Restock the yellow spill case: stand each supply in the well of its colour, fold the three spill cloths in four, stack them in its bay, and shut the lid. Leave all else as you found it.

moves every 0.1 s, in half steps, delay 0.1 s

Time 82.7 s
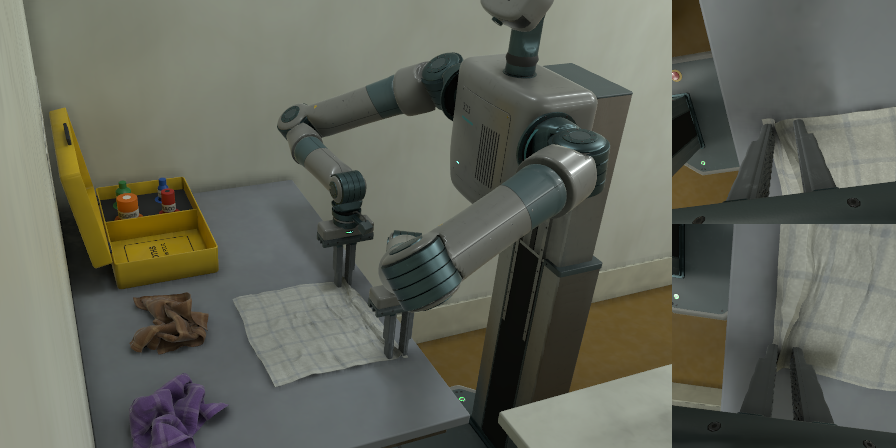C530 R512761633500600500407500462016e482689712 L540761567500600500407500463017e538657491

L503504499498500499493
R502504501500500500497
L501504498500500500497
R500504500500502500497
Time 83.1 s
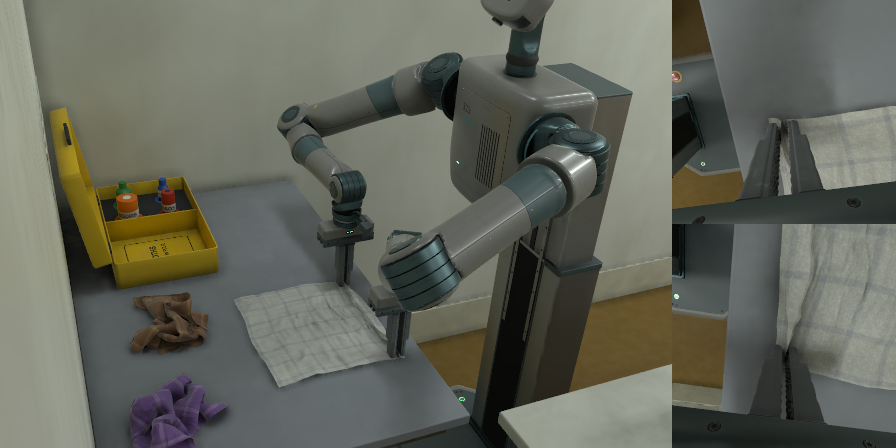C530 R512761633500600500407500462006e482689712 L540761567500600500407500463006e538657491

L501504498500500500497
hold
hold
hold
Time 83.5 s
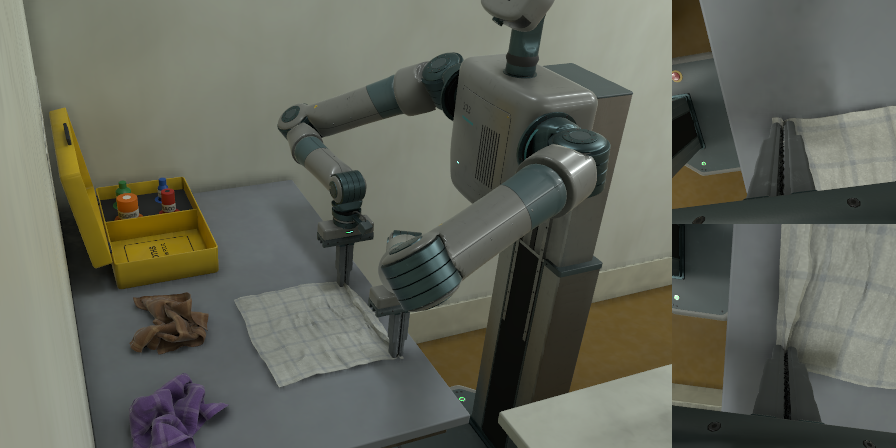C530 R512761633500600500407500463003e482689712 L540761567500600500407500463003e538657491

R502504501502500501504 L501504498500500500497
hold
hold
L501504498500500500504
hold
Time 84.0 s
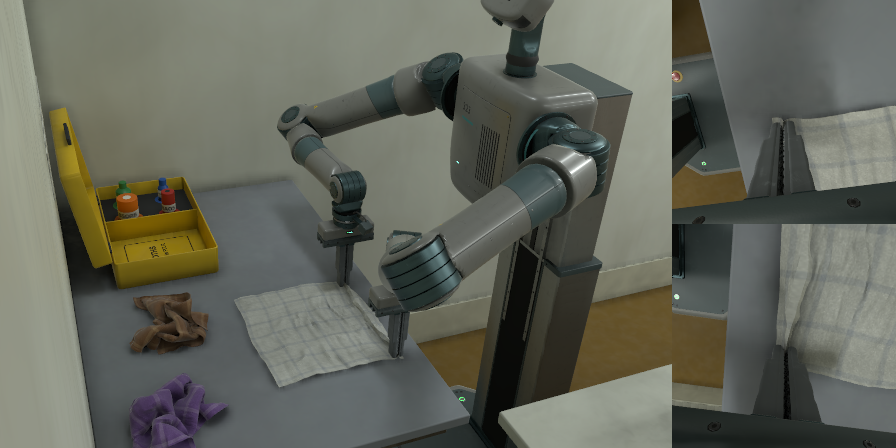C530 R512761633500600500407500463003e482689712 L540761567500600500407500463003e538657491

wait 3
R496488499501500498500 L497490497
R491474497 L491474495501498498500
R484454492501500496500 L484456492
R480442491502500494500 L480442491501500496500e500438494
R474438489503500492500 L474440489503500492500e501426492
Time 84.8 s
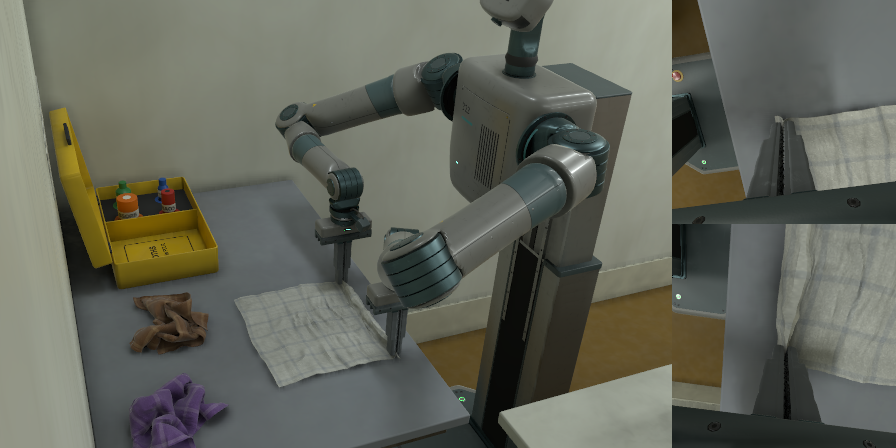C530 R511758633501600501407501463003e481687712 L539758566501600500407501463003e538654490

R469440487503500491500 L469440487503500491500
R464442483503500491500 L461444484504500489500
R458444481505500491500 L457446483504500489500
R456450480505500491500 L456452480504500489500
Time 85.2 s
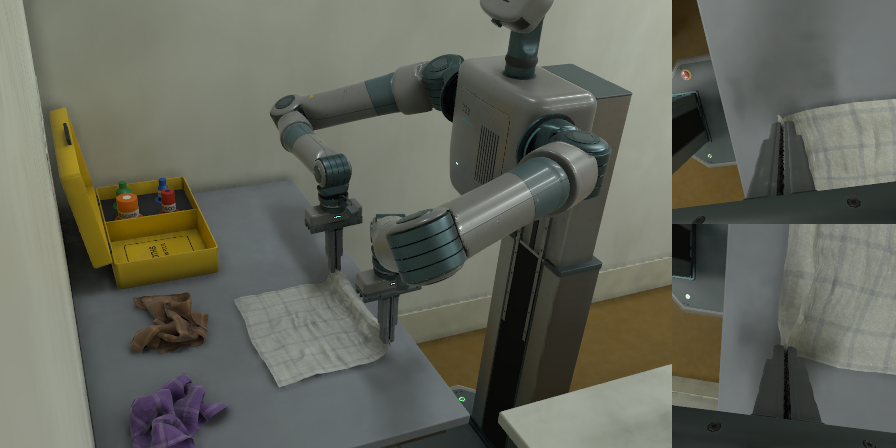C530 R505748631506600502407506463003e477681710 L534748564505600502407505463003e539642488

R452454479506500489500 L452456479504500489500
R450460479504500489500e484464480 L450462479504500489500
R447466475505500487500e483466477 L446466479506500489500
R443474476505500487500 L442472478506500487500
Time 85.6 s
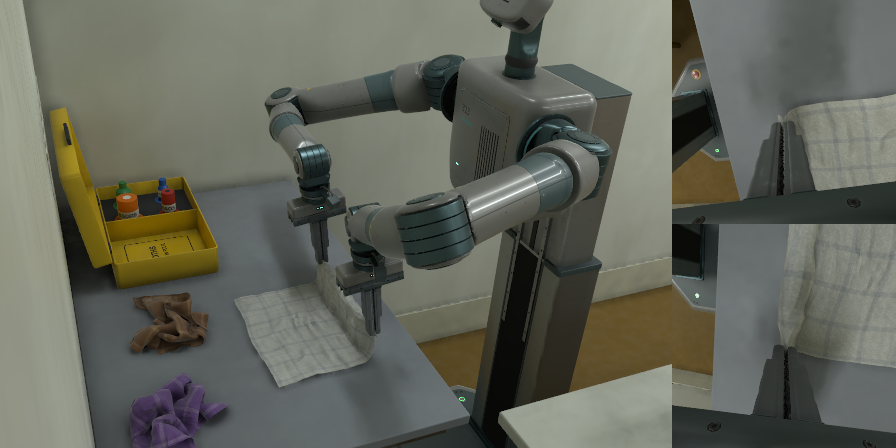C530 R497741627512599505408513463003e474675707 L526741561512599504408513463003e541635487

R441482475505500487500 L441482475506500487500
R441490475505500487500 L441490475506500487500
R442498473505500487500 L441500475505500487500
R441506475506500487500 L443508476505500487500e481518517
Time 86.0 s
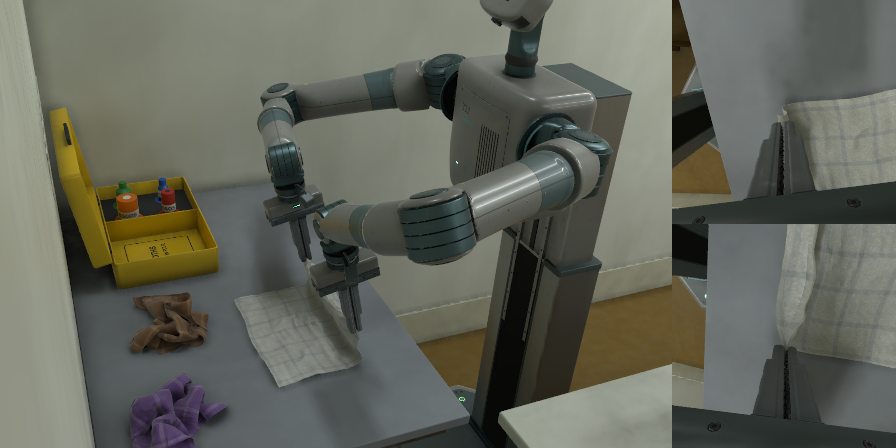C530 R488737623520598508409521464003e471671703 L516737557519598508409521464003e541634486

R441514475506500487500 L442516478505500487500
R443522476506500487500 L444522478505500487500
R445528477504500489500 L447528477506500487500
R448534478504500489500 L448534478506500489500
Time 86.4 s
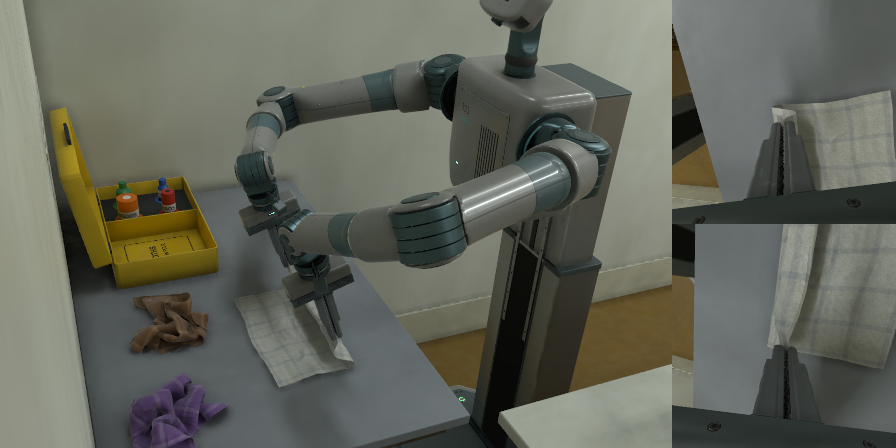C530 R478739619528595511411530465003e470671696 L506739553528596511411530464003e538637489

R452538481503500491500 L452540479503500491500
R455544482505500493500 L454544480503500492500
R457546483505500493500 L457548483503500492500
R461552484505500493500 L461552484503500492500
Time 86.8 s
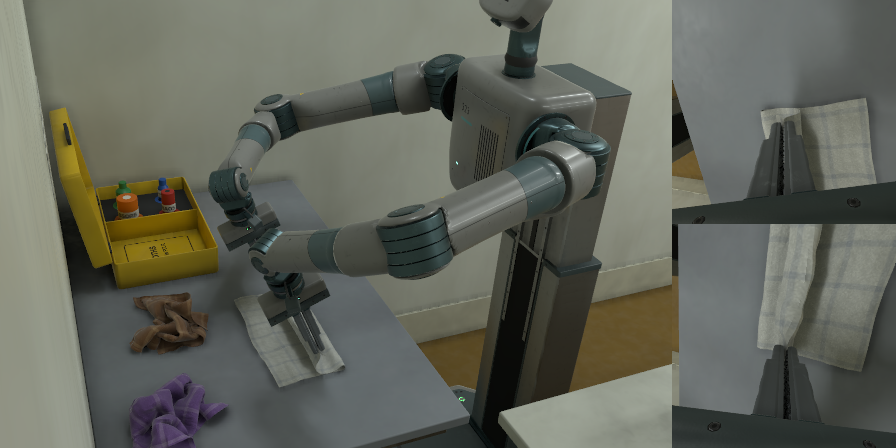C530 R469746616534593514414537465003e469674688 L497746550534593514414536465003e534645493

R465552486503500492500 L467554486503500492500
R472548488 L474548489502500494500
R482536492501500498500 L482536492501500496500
R491520495 L491520495
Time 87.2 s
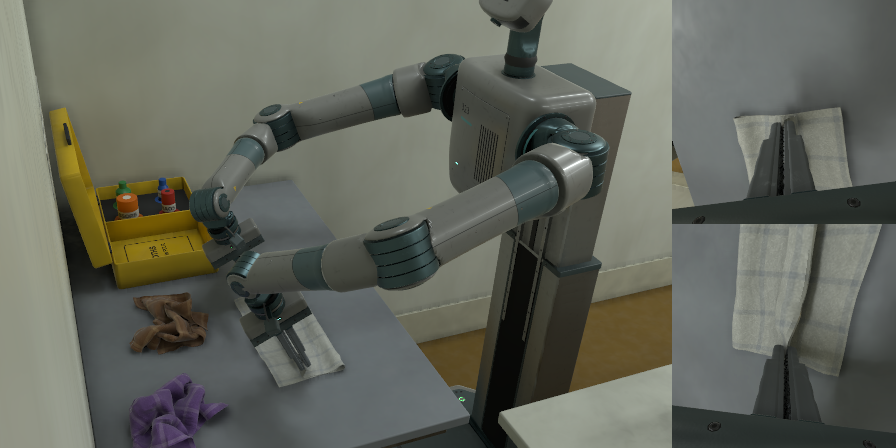C530 R463754613539591516416542466003e469678680 L491755547538591515416541466003e531653499

hold
R500500500
hold
hold
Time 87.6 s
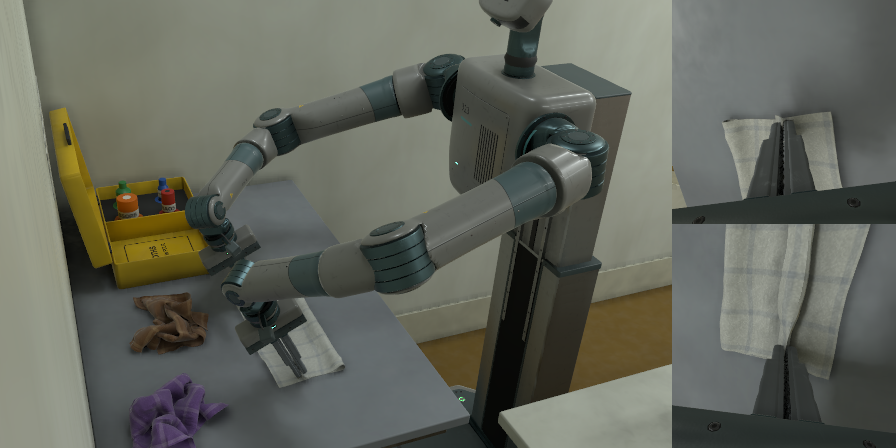C530 R461757612539591516416542466003e470679678 L490757547539591516416542466003e530656500

hold
hold
R503498499501500498538 L502498501500500500538
hold
hold
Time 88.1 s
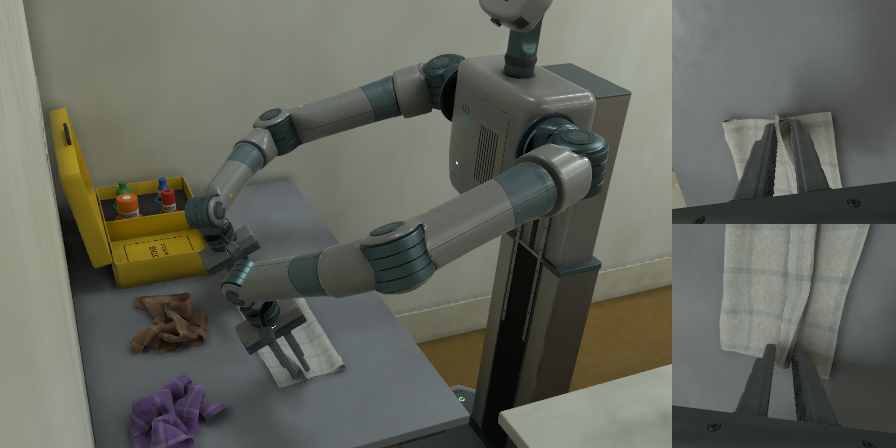C530 R461757612539591516416542466036e470679678 L490757547539591516416542466033e530656500

R502498501
hold
hold
R502500501497500509500 L501500503497500508500
R502502501493500519500 L499502502494500517500
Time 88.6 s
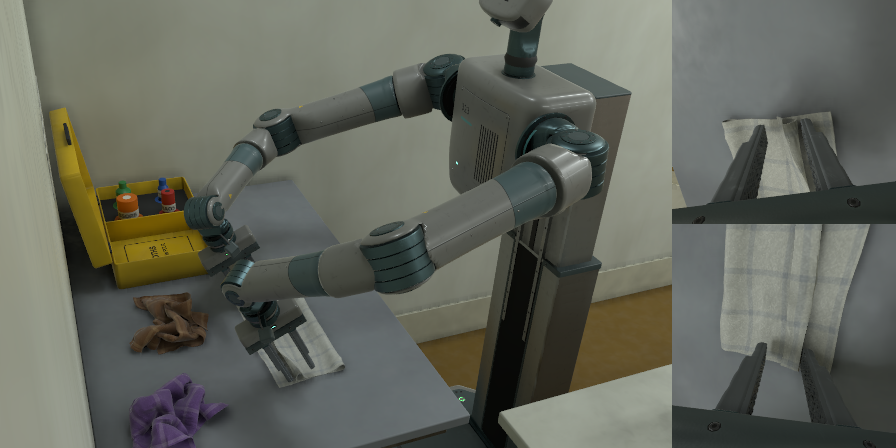C530 R461757612540590516416543466041e470679678 L490757547539591516416542466041e530656500

R502506501488500528500 L499504502488500528500
R501506498486500535500 L499506502486500535500e515462476
R499506497484500539500 L499506502484500539500
R497504497484500539500 L497504501484500539500
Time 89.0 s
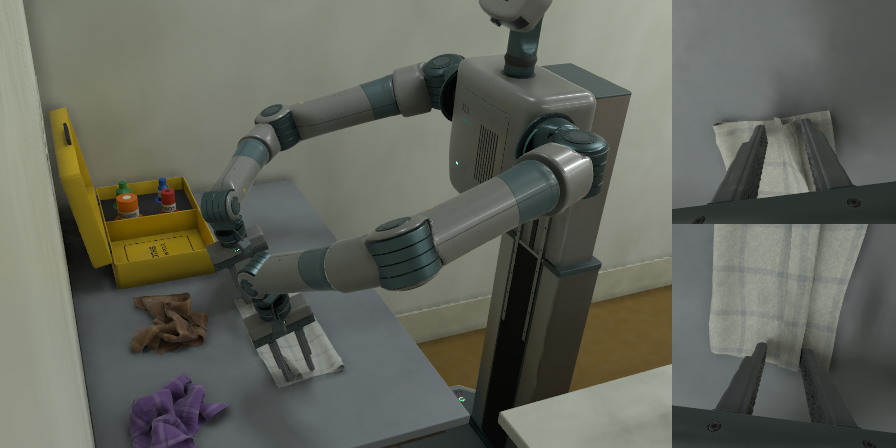C530 R461758612524596510410527464041e470678684 L489759547525597509410526464041e532652497

R495506496485500537500 L494504500485500537500
R490504492486500533500 L488504498488500536500
R477502488490500524500 L475502493491500525500
R465500484 L466500488
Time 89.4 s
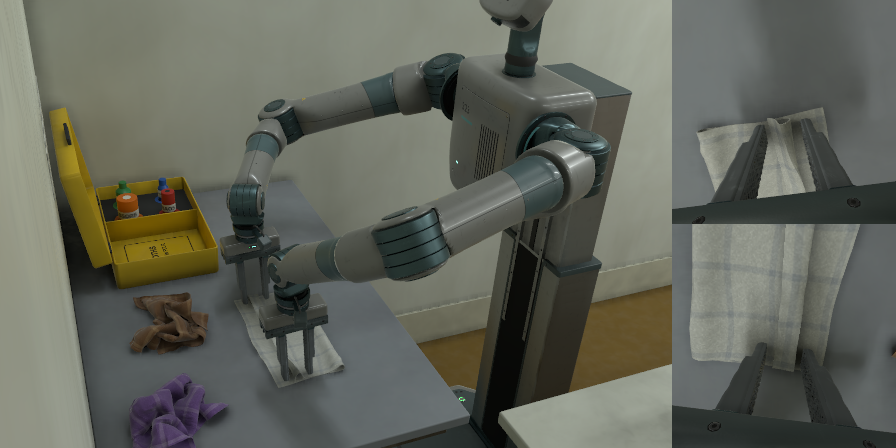C530 R460759611504600502407504463041e471678692 L487760547503600501407503463041e534646494

R456500480 L457500483
R452500479 L453500482
R454498480 L453500482
R456498480 L456498480e485510518
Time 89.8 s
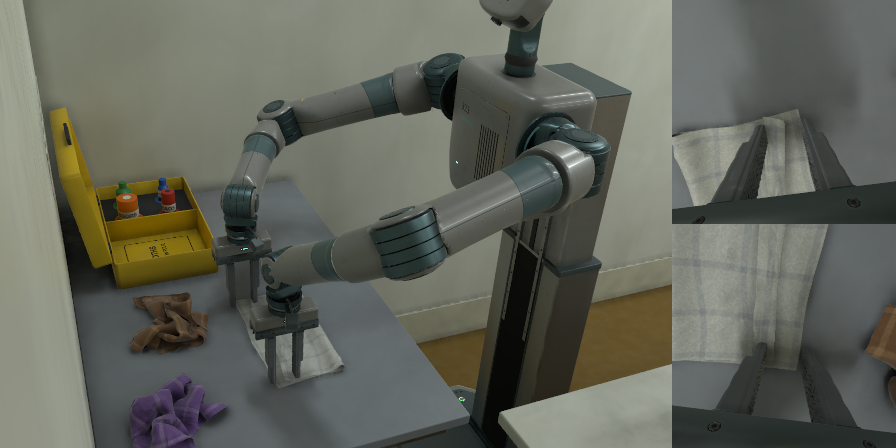C530 R452760608500600501407501463041e471678690 L480760544501600500407500463041e533646495

R455494482 L456494480e488504517
R458490481 L457490483
R461478484 L461478484
R470468488 L470470488
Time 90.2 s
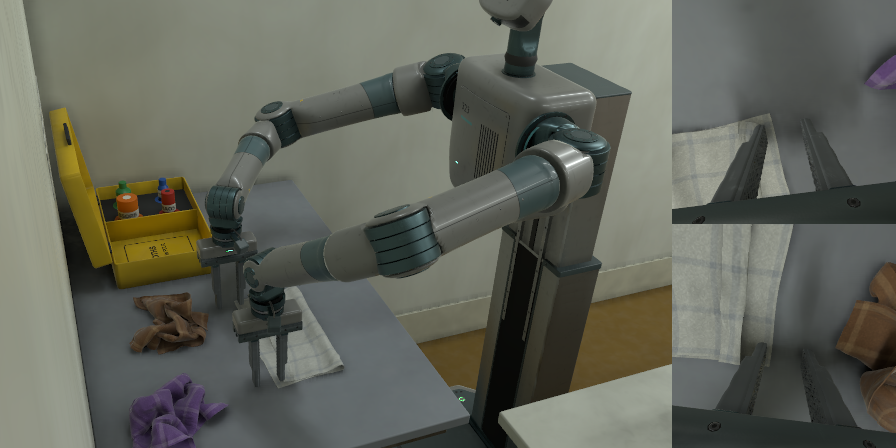C530 R445759605501600501407501463041e470677686 L473759541501600500407501463041e531647498

R480466491 L478466490
R487470494 L487470494499500502500
R492480497 L495482496
hold
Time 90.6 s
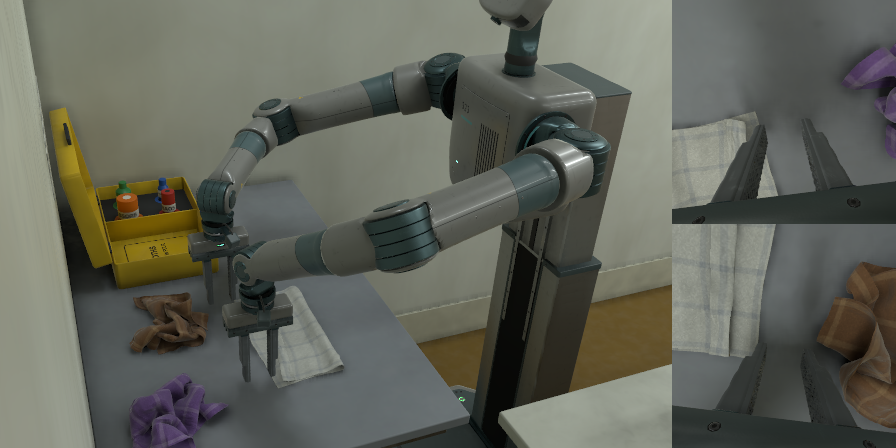C530 R441754604500600501407501463041e469674683 L469754539500600500407500463041e530645498

hold
R502498501
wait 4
R504498501
hold
hold
hold
R520494509500500500512 L521494507500500500512
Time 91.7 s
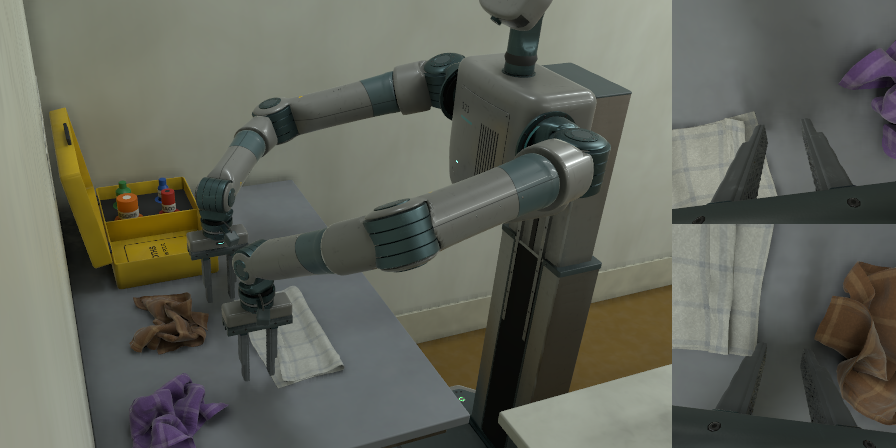C530 R441754604500600501407500463041e469674683 L468754539500600500407500463041e530644498

R540492518 L540490514
R564486529 L562484524
R579484534 L577482529
R586482538 L584480531
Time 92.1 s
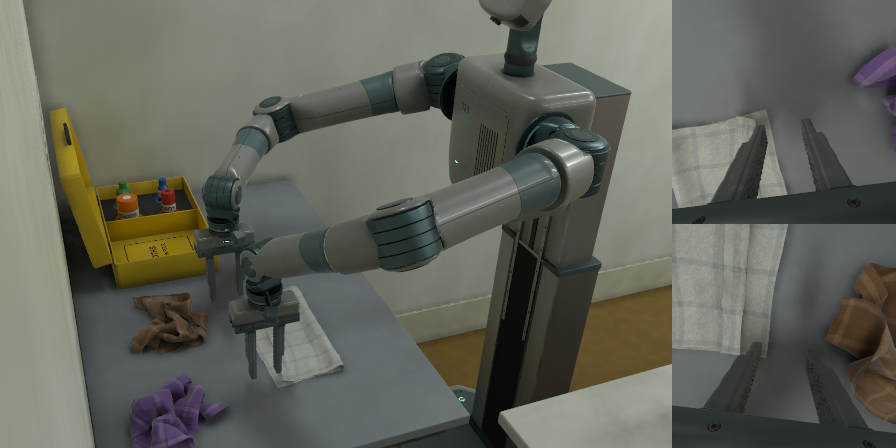C530 R445753606500600501407500463053e469674687 L473753541500600500407500463041e532643496

R588482539e506504532 L589482531e518476479
R590484540e509500548 L588484533e517478482
R590488540 L590488533e513480486
R589494542 L590494533
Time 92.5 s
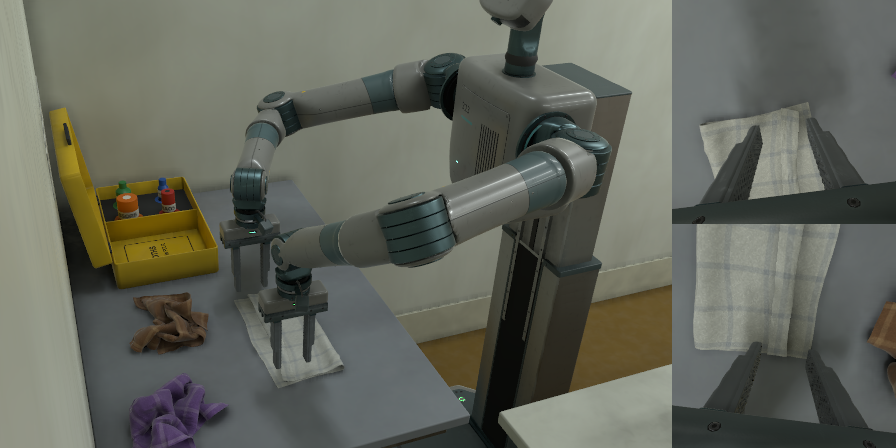C530 R459750612500600501407500463053e470674696 L487750546499600499407499463053e535638492

R588504539 L586504534
R577524535 L577526529
R563544526 L560544523
R539552516 L538552513
